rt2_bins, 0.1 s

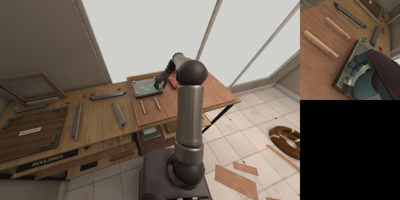R 583 38 71, 0 0 -100, -31 95 0, 23, tips 15 29 124, 24 68 125, 6 67 125, -10 41 66, -21 39 59. Base. Camera 20 150 609, 64 -3 -77, -5 -100 0

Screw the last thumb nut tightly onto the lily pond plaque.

0 128 128 128 128 128 128 211 128 126 128 128 129 128 128 130 128 128 128 128 128 128 128 128 128 128
